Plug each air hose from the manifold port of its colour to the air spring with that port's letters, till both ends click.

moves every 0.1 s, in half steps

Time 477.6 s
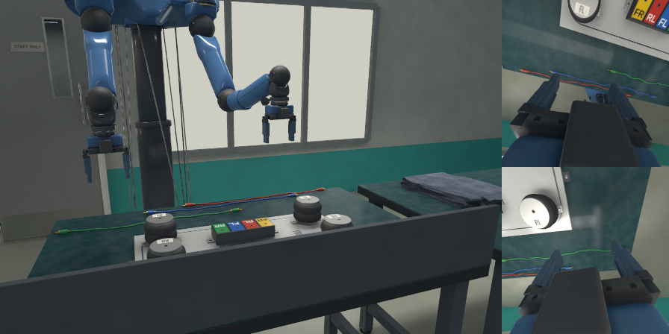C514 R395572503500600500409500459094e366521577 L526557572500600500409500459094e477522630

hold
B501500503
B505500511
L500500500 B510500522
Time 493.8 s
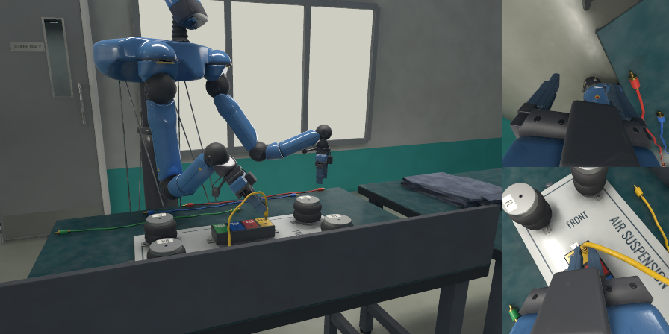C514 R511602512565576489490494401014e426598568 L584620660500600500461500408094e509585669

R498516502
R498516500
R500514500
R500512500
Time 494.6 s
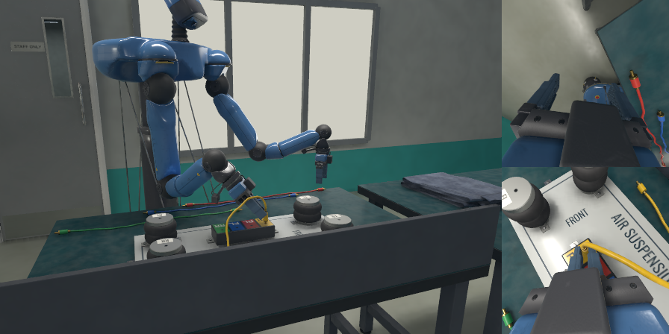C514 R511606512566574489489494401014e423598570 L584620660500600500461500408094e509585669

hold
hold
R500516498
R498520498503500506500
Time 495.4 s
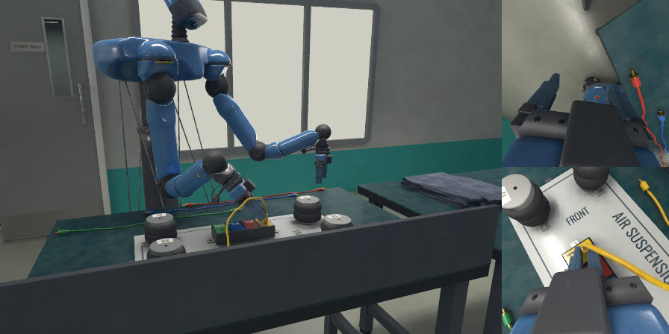C514 R511607512566574490490495401013e424598570 L584620660500600500461500408094e509585669

R497542496504502512500
R497542496504500514500
hold
hold
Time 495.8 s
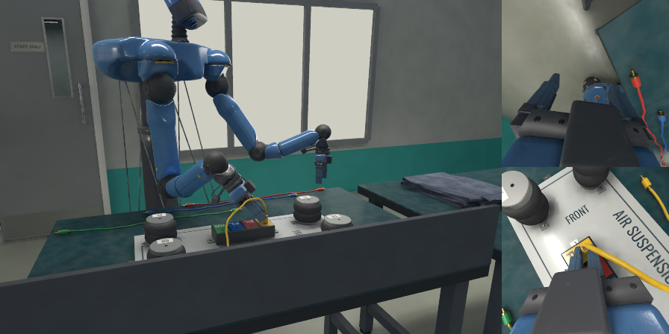C514 R511608512565575490490496401013e424598570 L584620660500600500461500408094e509585669

R500526498501502506500
R500518498499502504500
R500510498498500502500
R500504498
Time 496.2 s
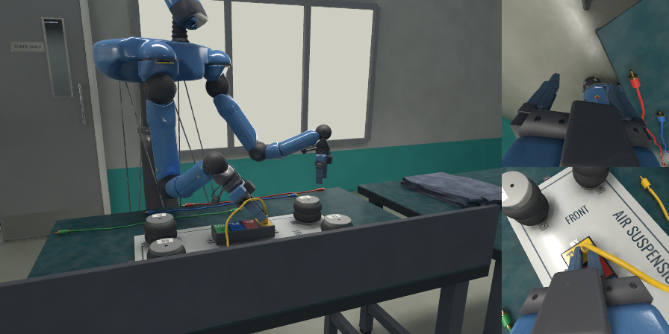C514 R511608512566575490490495401013e423599571 L584620660500600500461500408094e509585669

R500502498498500502500
hold
hold
R500502498498502500515
hold
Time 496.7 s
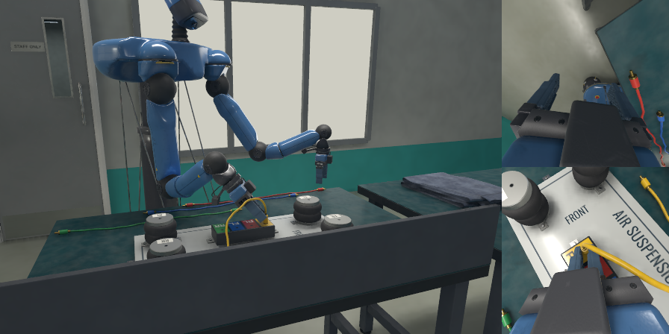C514 R511608512565575490490495401013e423599571 L584620660500600500461500408094e509585669

hold
hold
hold
hold
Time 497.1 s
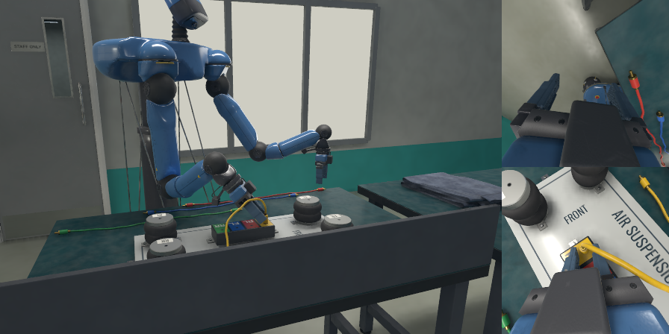C514 R511608512565575489489495401028e423599571 L584620659500600500461500408094e509585669

R492492501
R478476503
R462456506500500500510
R447438508
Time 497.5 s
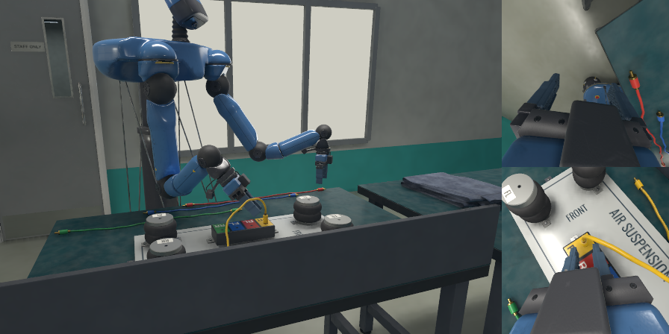C514 R505601513565575489489494401028e422599571 L584620660500600500461500408094e509585669

R449440508506504499500
R466458505516514498500
R486476498522522499500
R499484492526524498500
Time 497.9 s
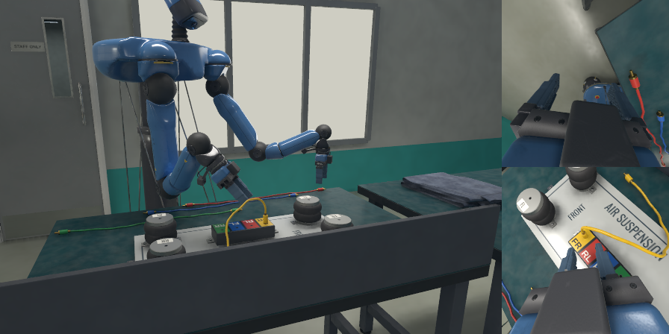C514 R498593514565575490480505402038e423598570 L584620660500600500461500408094e509585669

R508486487526526498500
R514484484526526498500
R515482482526526498500
R519478477526526498500
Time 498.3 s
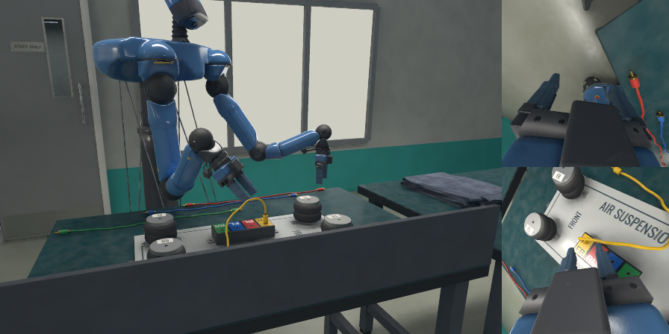C514 R502589510564576493459527413038e428598563 L584620660500600500461500408094e509585669

R523478474526526498500
R524480470526526498500
R526480470528526498500
R526480470528528496500
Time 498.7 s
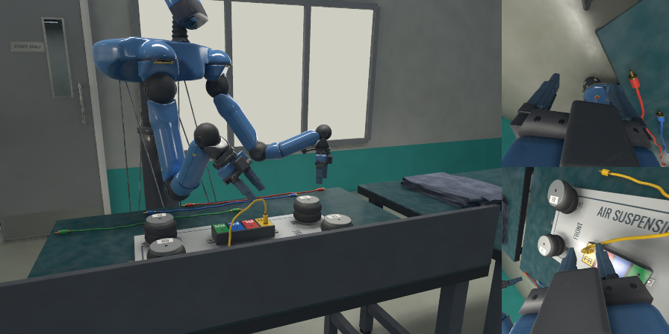C514 R507584503564576496443544431038e434595554 L584620660500600500461500408094e509585669

R526480470526528498500
R528482470526526498500
R528484470526526498500
R528486468526526498500
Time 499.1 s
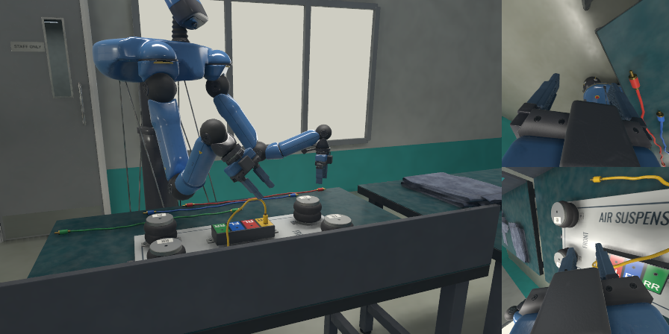C514 R513581496565576498431557455038e440591546 L584620660500600500461500408094e509585669

R528490468526526496500
R528494468524526496500
R528496468526526498500
R528500470526526498500
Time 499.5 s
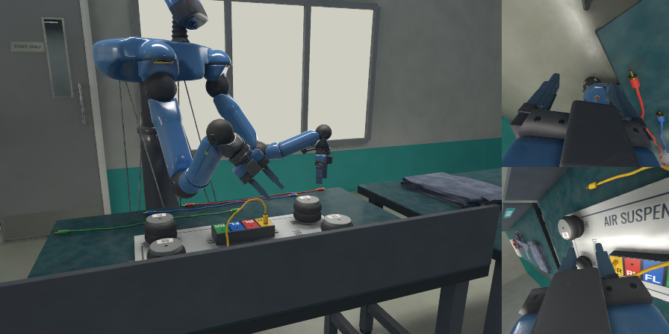C514 R520580489566575500426565482038e445587539 L584620660500600500461500408094e509585669

R528506470526528498500
R528510470526528498500
R526512470526526498500
R524514470526526498500
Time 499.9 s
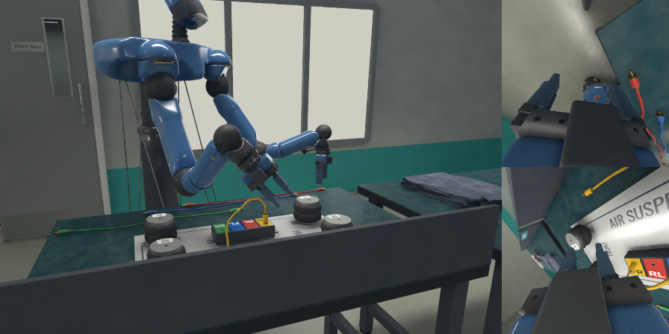C514 R525582483567574502426567508038e448584535 L584620660500600500461500408094e509585669

R524518472526526496500
R524520472526526496500
R522522472526526498500
R521524475524526498500
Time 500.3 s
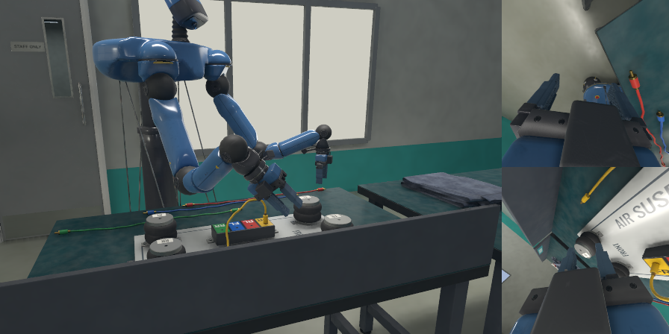C514 R531587476569572503432563536038e449582532 L584620660500600500461500408094e509585669

R519524477524528498500
R519524479526528498500
R519526479526526498500
R519528477526526498500
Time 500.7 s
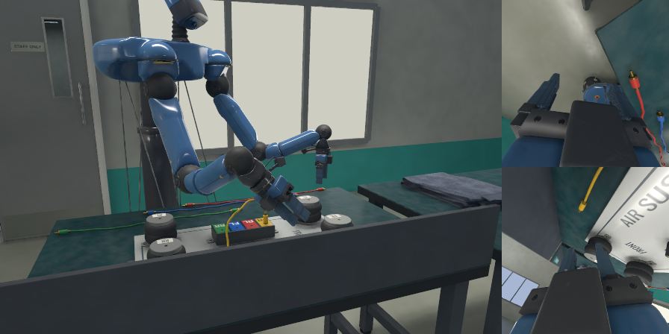C514 R536593471571571503444553564038e451580530 L584620660500600500461500408094e509585669

R519526477526526498500
R519526479526526498500
R517528479526526498500
R517528479526526498500
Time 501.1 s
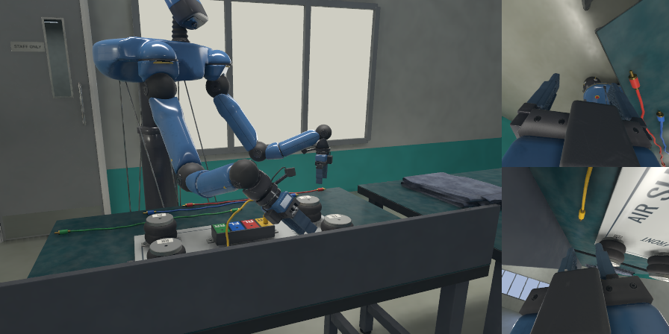C514 R540600466572569504460538583038e452578528 L584620660500600500461500408094e509585669

R517528481526528498500
R518528483526528498500
R518528483526526498500
R516528484526526498500
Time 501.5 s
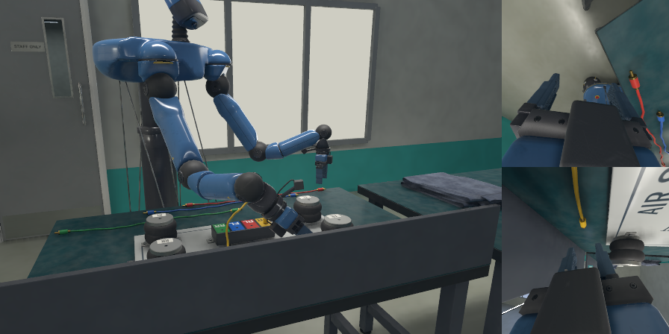C514 R544605462574568503477522595038e454575525 L584620660500600500461500408094e509585669

R514530488526526498500
R513528492524524498500
R509524495520520499500
R506516497512514498500
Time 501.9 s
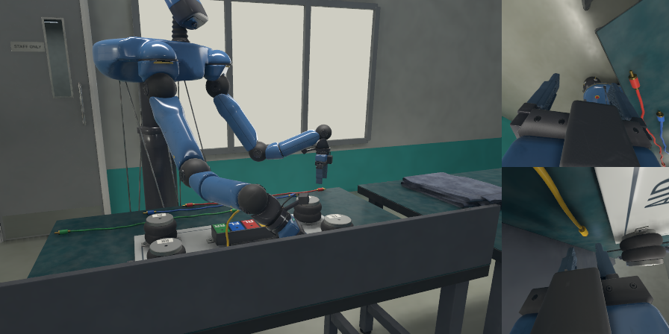C514 R547612460575566501496503600038e456573524 L584620660500600500461500408094e509585669

R504508499506508499500
R502504500504504499500
R502500500502502500500
R500500500
hold
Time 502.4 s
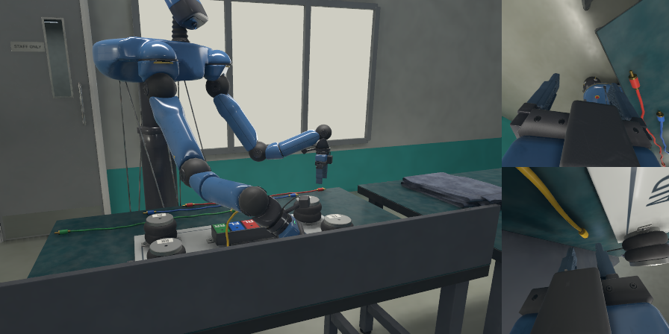C514 R547613460575566501499500600038e456573524 L584620660500600500461500408094e509585669

hold
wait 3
R502510502
R505522503500502500500
R508528503
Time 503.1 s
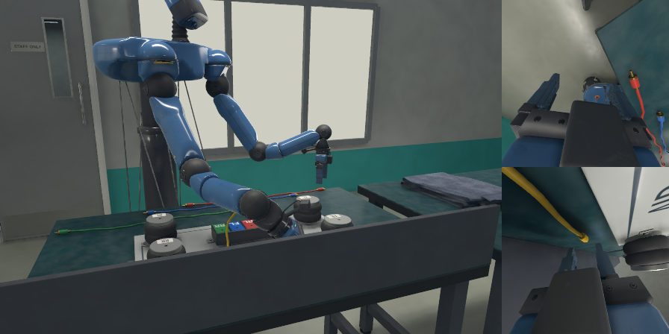C514 R548617460575566500500500600038e456573524 L584620660500600500461500408094e509585669

R510528501
R508526499
R506522497
R504512497
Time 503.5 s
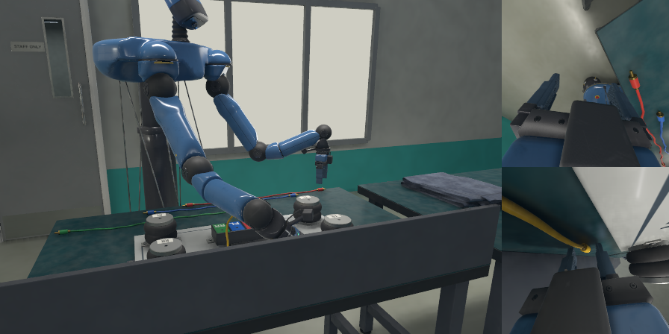C514 R550622460575566500500500600038e458571523 L584620660500600500461500408094e509585669

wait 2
R498498500500500500462
hold
R500500500
hold
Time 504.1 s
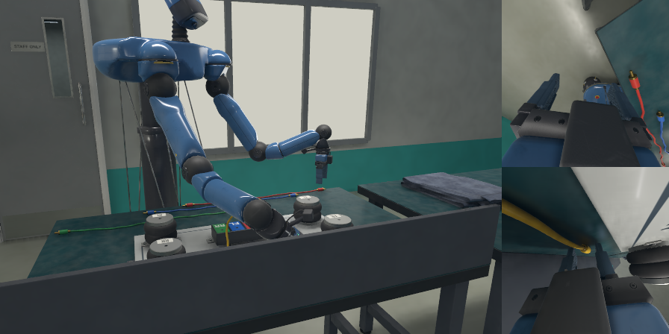C514 R550622460575566500500500600037e458571523 L584620660500600500461500408094e509585669

hold
hold
hold
hold
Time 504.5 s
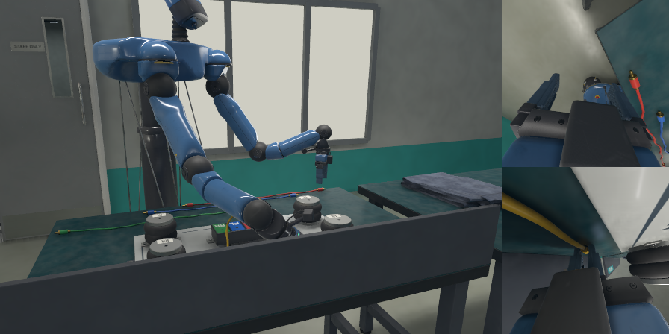C514 R550622460575566500500500600014e458571523 L584620660500600500461500408094e509585669

R500490500496496503500
R500480502491492507500
R501470504484488515500
R501464508481484519500
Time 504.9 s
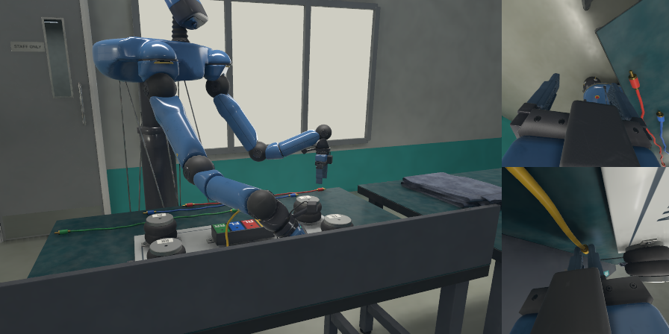C514 R550617460570572499492509599014e459571523 L584620659500600500461500408094e509585669

R504462514479482521500
R509462517477480522500
R511462519477480522500
R509464521477480524500
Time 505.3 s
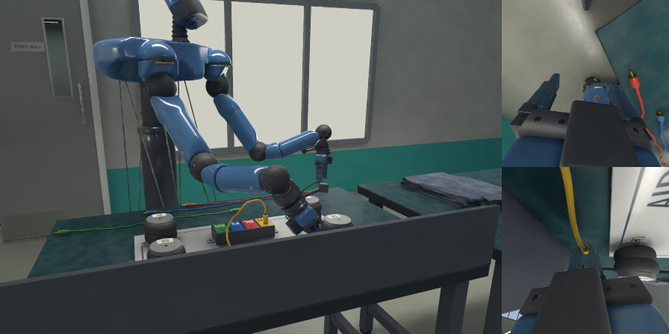C514 R552609464557582495475523594014e464569525 L584620660500600500461500408094e509585669

R509466523477480524500
R511464521477482522500
R511466521477482522500
R511466523477482524500
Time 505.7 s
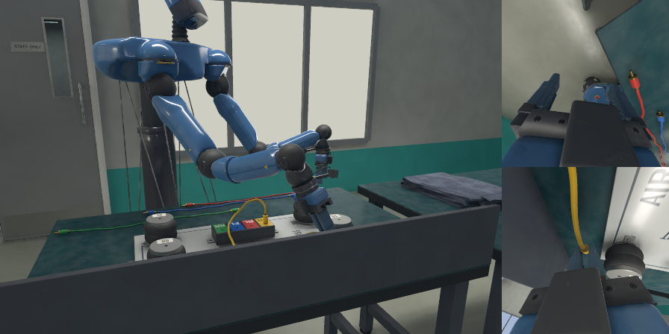C514 R554602469543589487457533584014e470566528 L584620660500600500461500408094e509585669

R513466522477480524500
R513466522477480522500
R512468525477482522500
R512468525477482522500
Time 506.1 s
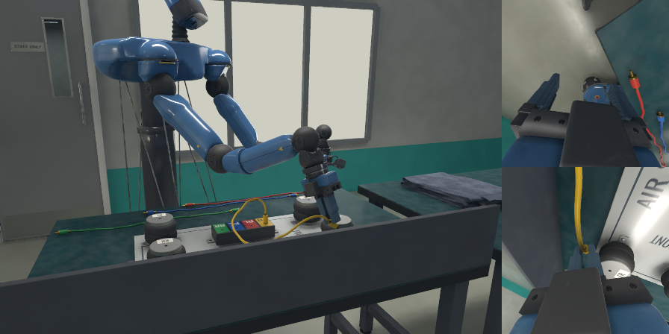C514 R557594474530592476439538570014e477563532 L584620660500600500461500408094e509585669

R512470527477480524500
R512474529479480523500
R515478530479482523500
R515482532477482524500
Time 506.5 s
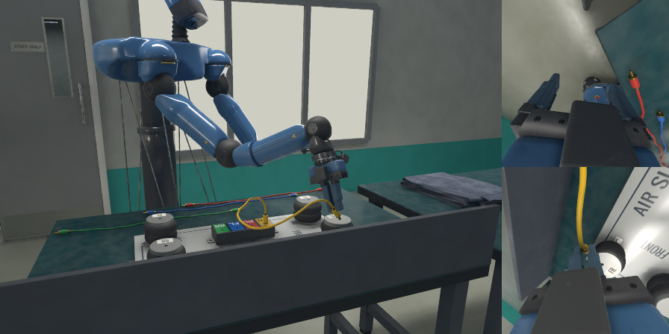C514 R560589480517592464423535553014e483560538 L584620660500600500461500408094e509585669

R513488534477480524500
R515490536479480523500
R515494536479480523500
R513496534479480523500
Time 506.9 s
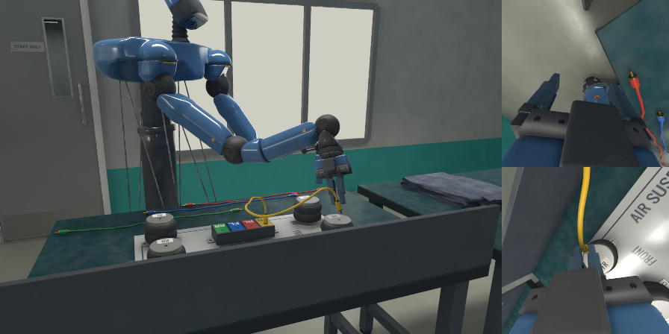C514 R564587488507587451410527535014e488559545 L584620660500600500461500408094e509585669

R513502532479480523500
R512504529479480523500
R509510523479480521500
R506514515483482519500
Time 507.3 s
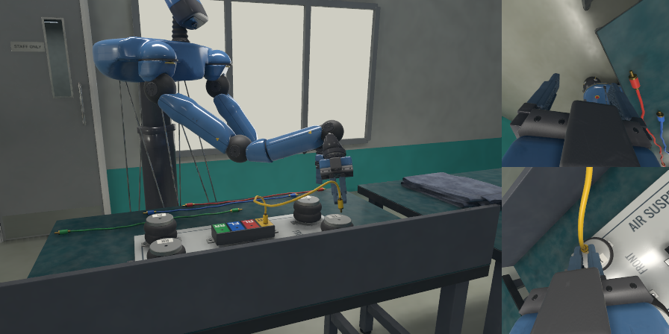C514 R566589494501579439402515517014e491559552 L584620660500600500461500408094e509585669

R501512508488488516500
R500508500491492509500
R500506500495496505500
R498504500498498502500
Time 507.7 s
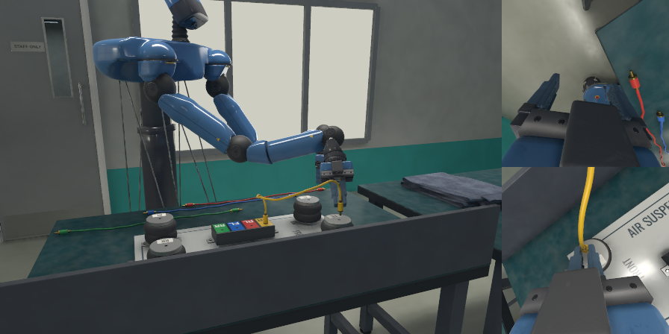C514 R566591494499575434401508511013e491560555 L584620660500600500461500408094e509585669

hold
R500498500500500500500
hold
hold
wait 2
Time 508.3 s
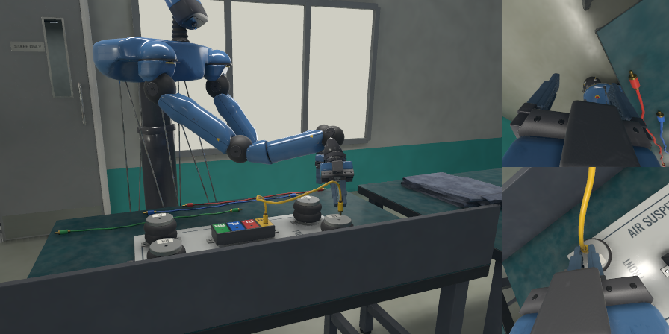C514 R566591494499575434401508511013e491560555 L584620660500600500461500408094e509585669

hold
hold
hold
R498506502499500506500
R497514505499500510500
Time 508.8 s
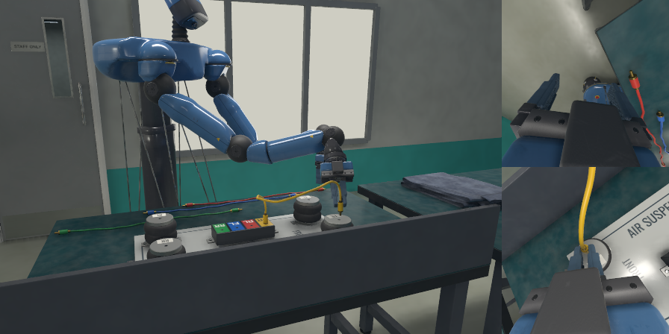C514 R566591494499575434401508511014e491559555 L584620660500600500461500408094e509585669

R499516504
R498516500500500502500
R498516500
R498514500
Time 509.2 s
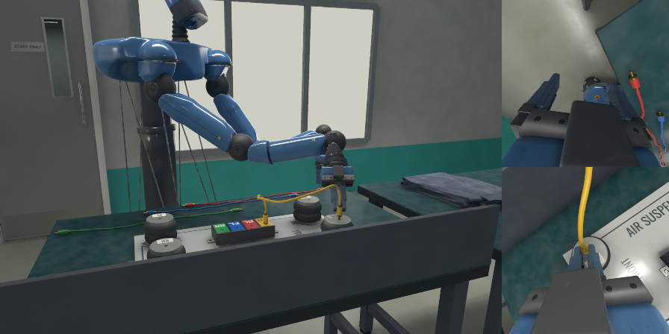C514 R566595495496575434401504511014e492558555 L584620660500600500461500408094e509585669

R500514500
R500518500
hold
R500516498
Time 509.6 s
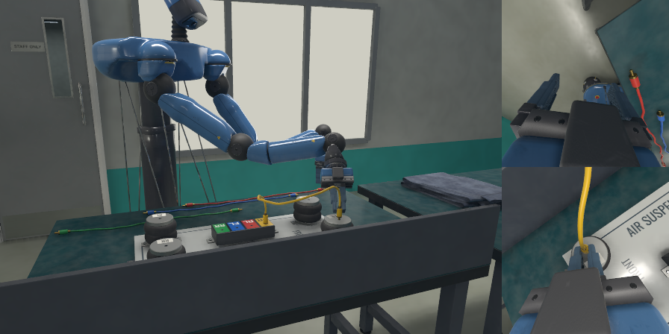C514 R566596495496574433401504511014e492558555 L584620660500600500461500408094e509585669

hold
hold
R500516498504500501500
R498522498
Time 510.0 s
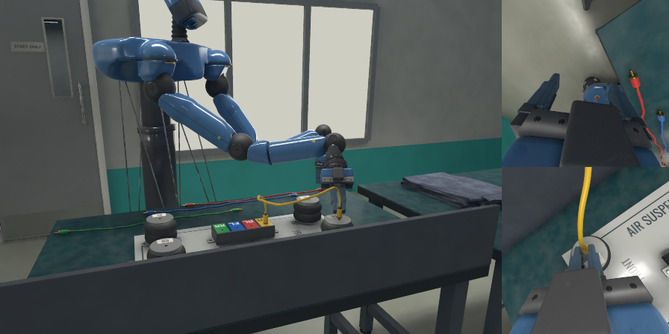C514 R566596495496574433401504511014e492558555 L584620660500600500461500408094e509585669

R498530498505500503500
R498536498507498503500
R498540498508498503500
R498546498511500504500
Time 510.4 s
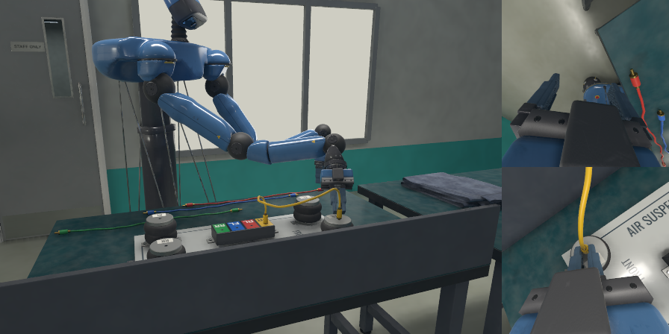C514 R566597495496574433401503510014e492557555 L584619660500600500461500408094e509585669

R498548498
R498548498
hold
R498542498
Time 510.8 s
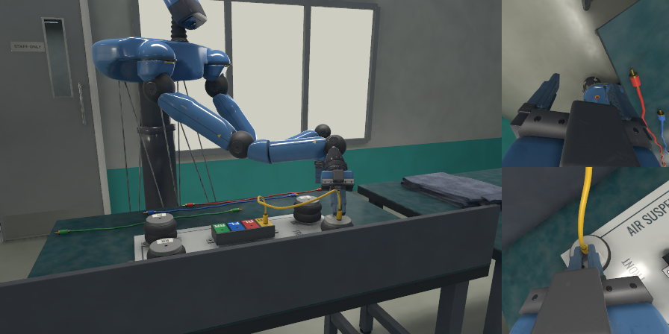C514 R566598495495575434401503511014e493556555 L584619660500600500461500408094e509585669

R498532498508500501500
R498520500506500501500
R498510500504500499500
R500504500502500498500
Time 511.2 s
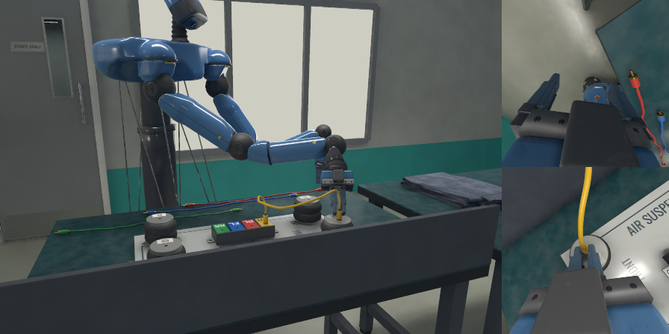C514 R566598495495575434401503511014e492558555 L584620660500600500461500408094e509585669

R500502500
hold
hold
R500502500500498500515
hold
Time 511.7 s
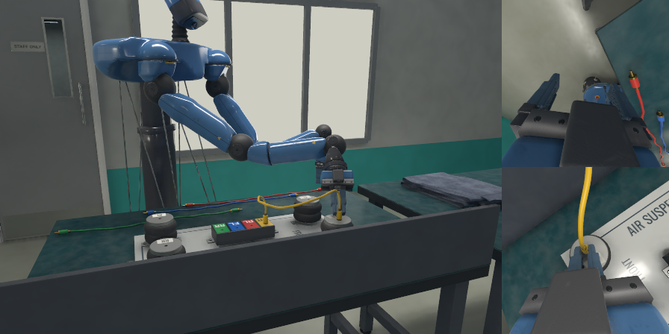C514 R566598495495575434401503510014e492558555 L584620660500600500461500408094e509585669

hold
hold
hold
hold
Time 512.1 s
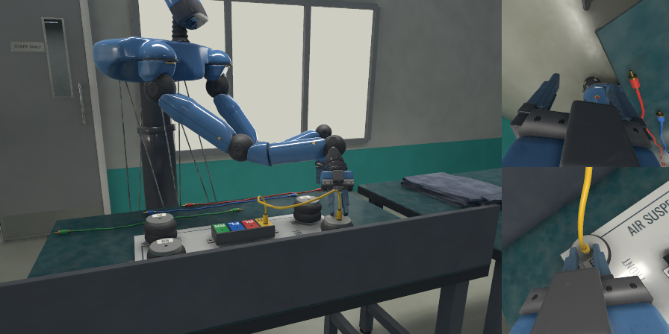C514 R566598495495575434401503510029e492559555 L584620660500600500461500408094e509585669

R498496502
R500484514
R502470526500500500510
R502454540
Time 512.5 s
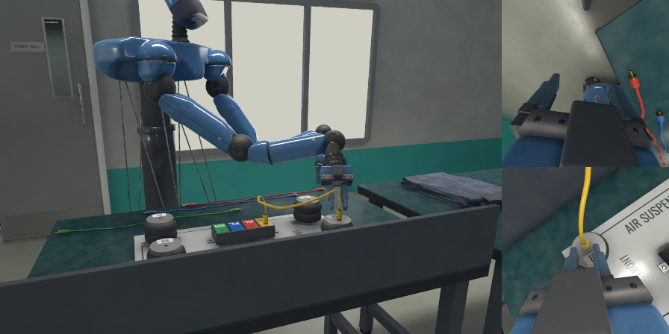C514 R566593499495575434401503510029e492559556 L584620660500600500461500408094e509585669

R503444548
R502450542
R500466530
R500484516
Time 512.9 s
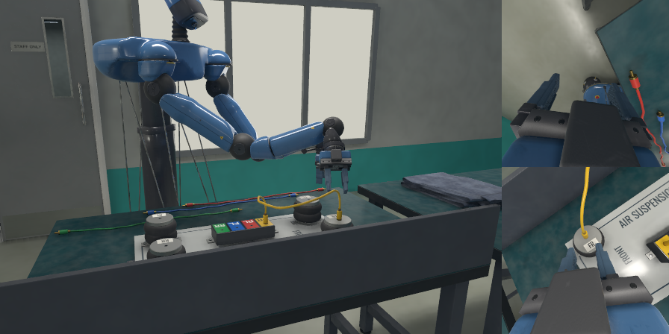C514 R567584507496575434401503510039e493559561 L584620660500600500461500408094e509585669

hold
hold
hold
R500498500
R500494500 L500494500
